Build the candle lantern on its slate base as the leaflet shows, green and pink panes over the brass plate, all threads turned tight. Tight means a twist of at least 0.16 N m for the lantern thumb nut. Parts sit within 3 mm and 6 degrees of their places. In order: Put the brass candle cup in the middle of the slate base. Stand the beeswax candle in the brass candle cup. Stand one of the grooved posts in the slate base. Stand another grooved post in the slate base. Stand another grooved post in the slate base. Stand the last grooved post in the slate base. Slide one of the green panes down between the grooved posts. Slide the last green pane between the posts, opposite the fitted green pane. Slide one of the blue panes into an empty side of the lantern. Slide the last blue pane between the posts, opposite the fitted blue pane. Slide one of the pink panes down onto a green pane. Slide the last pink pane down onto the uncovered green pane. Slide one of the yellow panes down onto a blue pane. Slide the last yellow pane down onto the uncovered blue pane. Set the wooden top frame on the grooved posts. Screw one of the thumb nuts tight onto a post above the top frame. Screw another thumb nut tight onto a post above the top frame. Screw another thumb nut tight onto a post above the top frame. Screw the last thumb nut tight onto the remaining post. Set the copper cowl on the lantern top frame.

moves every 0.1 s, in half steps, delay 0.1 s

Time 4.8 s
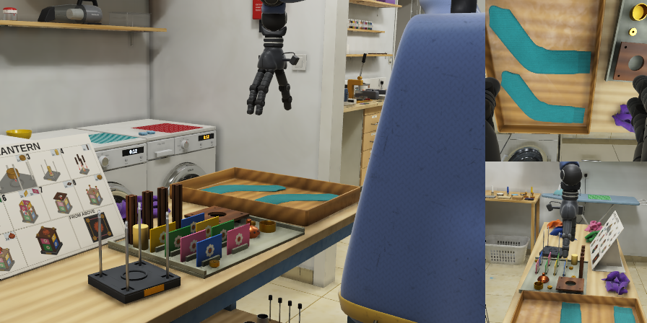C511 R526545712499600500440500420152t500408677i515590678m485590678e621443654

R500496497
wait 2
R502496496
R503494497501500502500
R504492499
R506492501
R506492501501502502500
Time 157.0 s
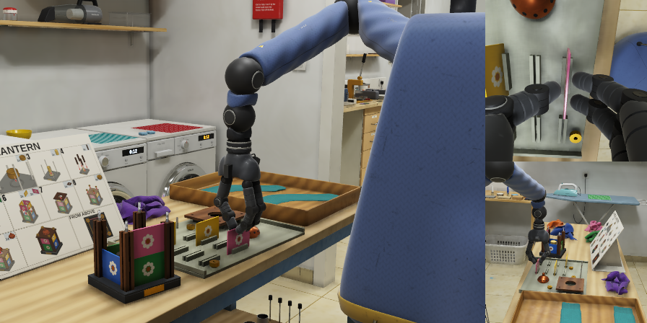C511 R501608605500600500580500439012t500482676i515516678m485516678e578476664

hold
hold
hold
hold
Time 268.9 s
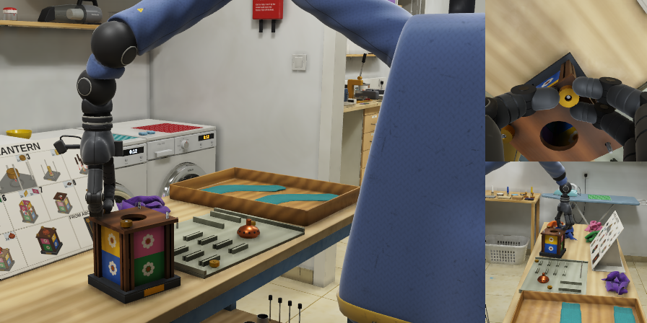C511 R428587551499600499499501600011t500482658i515516659m485515660e517450601

R499498498502604499500
R499498496500606500500e490542526
R500498497500606500500
R500496497500606500500
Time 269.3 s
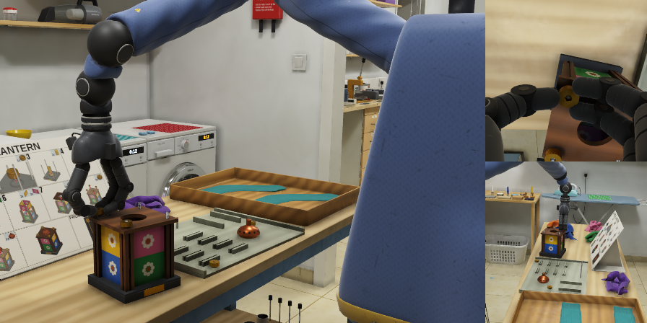C511 R428588551499600499561501579011t500482658i515515659m485515660e515459608

R500498497500606500500
R500498497500606500500e491540520
R502498499500606500500
R502498499502604499500
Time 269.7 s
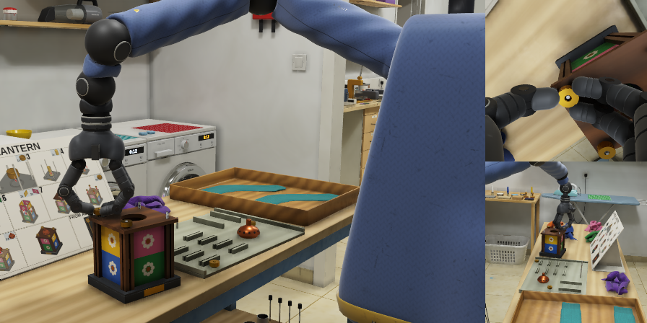C511 R428588552499600499599502515011t500481658i515515659m485514660e514467613

R502498499499602498500
R502498496500602500500e494536515
R502498496500602500500
R502498496502600499500
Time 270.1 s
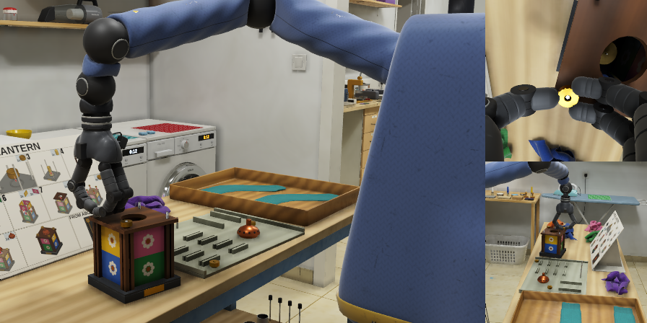C511 R428588552499600499583500444011t500481658i515515659m485514660e513475617

R502498496500600500500
R502498496500600500500e493534511
R503498495500602500500
R503498495500600500500e495526507
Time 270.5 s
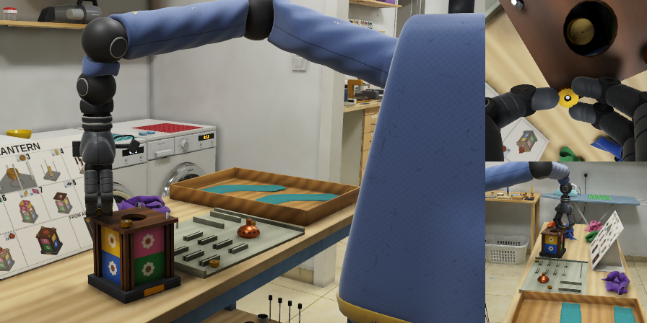C511 R428588553499600499515500401011t500481658i515515659m485514660e512481620

R503498495500598500500e497514503
R503496495500592500500e499492496
R502498493499590498500
R502498493500588500500e497514503
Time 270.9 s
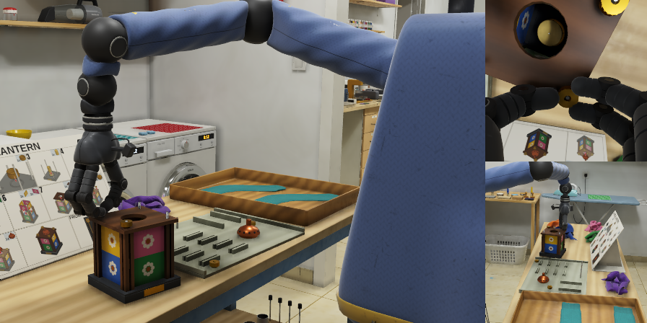C511 R429588553499600500448499414011t500481658i515515659m485514660e512483621

R501498494500588500500e500498497
R501496494500592500500e501488494
R502496493500598500500
R501498494500598500500e495524507
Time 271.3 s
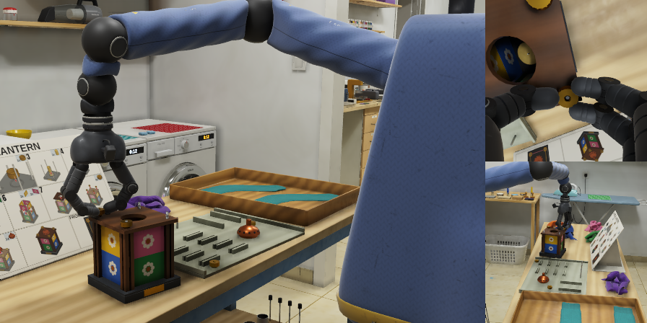C511 R429588552499600500410499456011t500481658i515514659m485514660e512483620

R501498494500594500500e497514503
R501498494500584500500e501488494
R501498494500552500500
R501496494500520500500
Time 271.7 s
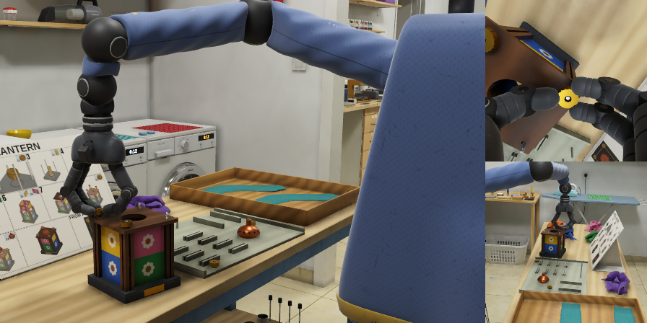C511 R429588552499600500404499527011t500481658i515515659m485515660e511484621

hold
hold
Rt500504499i500498499m500498499e502488496
Rt500501500i500499500m500499500
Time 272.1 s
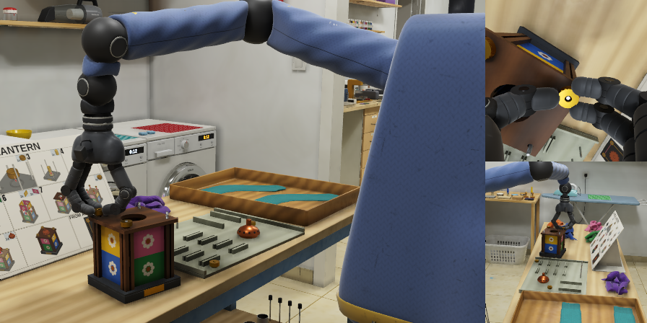C511 R429588552499600499405499530011t500482658i515515659m485515660e512484620

R500498497500496500500t500499500i500501500m500501500e501488494
Rt500498500i500502500m500502500
R500498497500492500500t500497500i500503500m500503500
R500498497500484500500t500496500i500504500m500505500
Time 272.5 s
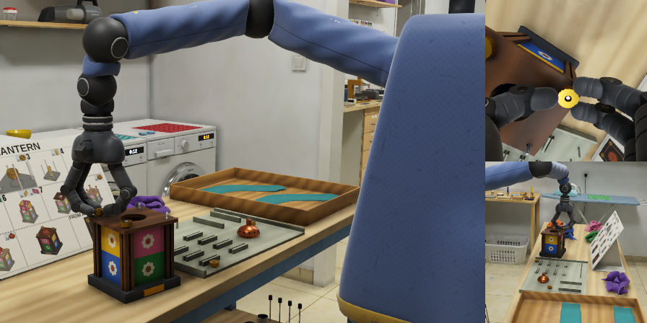C511 R429588552499600499404499529014t500480659i515517660m485517660e512480619

R500498497500468500500t500493500i500508500m500509500
R500498497501450502500t500496500
R502498499501424502500m500504500e502478490
R502498499500406500500
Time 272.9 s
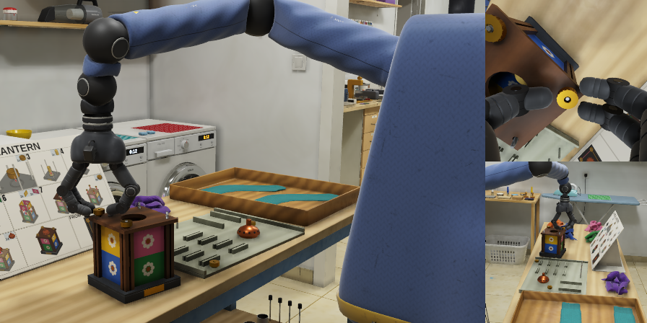C511 R429588552499600499400499501028t500474659i515524660m485525660e512479619

R499498498500398500500e503468485
R499498498500396500500
R500498500501396502500
R502498499501396502500e503468482
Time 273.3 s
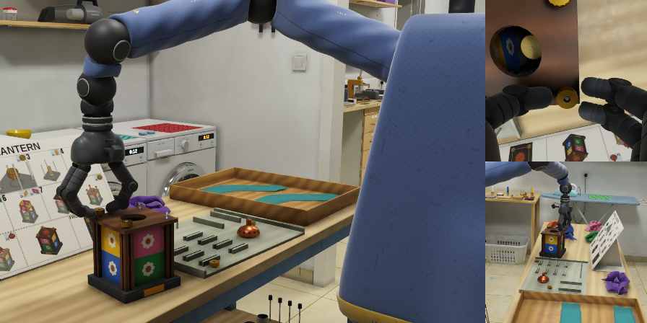C511 R429588552499600499426499433029t500474659i515525660m485525660e513472616

R499498498501396502500
R499496498500396500500e503464475
R500498497500396500500
R499498498501396502500
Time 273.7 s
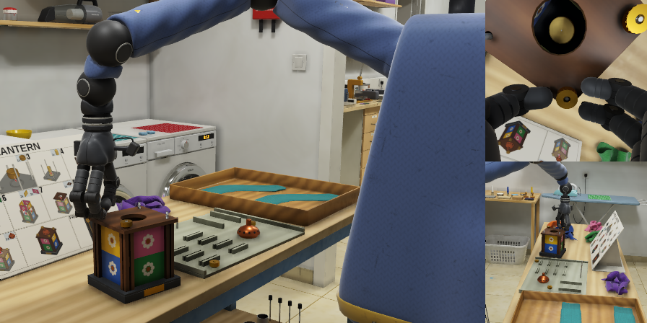C511 R428588552499600499482499402029t500474659i515525660m485525660e514464612

R500498497501396502500e502464470
R500498497500396500500
R499496496500394500500
R499498496501392502500e501464463
